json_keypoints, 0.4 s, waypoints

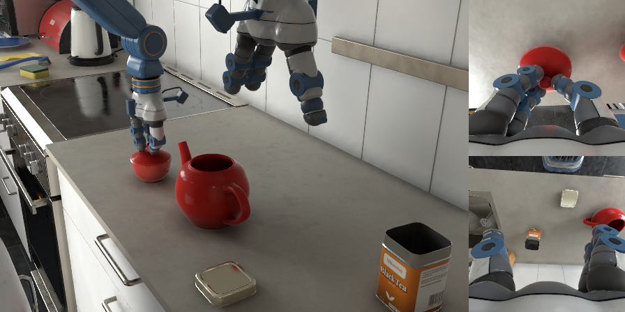R 466 -167 346, 0 0 -100, 0 100 0, 115, tips 0 -72 116, 15 70 117, -15 70 117. L 520 357 89, 0 0 -100, 0 -100 0, 7, tips 0 17 116, 16 -13 118, -16 -12 118. Camera 107 -660 528, 48 78 -40, 85 -52 0
{"right": {"points": [466.0, -166.8, 466.0, 465.9, -234.1, 346.0, 465.9, -99.5, 346.0], "thumb": [0.0, -71.6, 115.8], "index": [15.3, 70.4, 117.4], "middle": [-15.3, 70.4, 117.4]}, "left": {"points": [519.8, 357.1, 209.3, 519.6, 343.6, 89.3, 519.7, 371.0, 89.3], "thumb": [0.0, 17.2, 116.0], "index": [16.3, -13.1, 117.5], "middle": [-16.2, -12.3, 118.4]}}

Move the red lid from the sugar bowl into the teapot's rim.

{"right": {"points": [465.9, -166.9, 466.1, 465.9, -234.2, 346.1, 465.9, -99.6, 346.1]}, "left": {"points": [520.1, 357.2, 220.4, 520.1, 347.2, 100.4, 520.1, 367.2, 100.4], "thumb": [0.0, 12.4, 113.7], "index": [15.0, -10.5, 115.2], "middle": [-14.3, -11.3, 115.6]}}
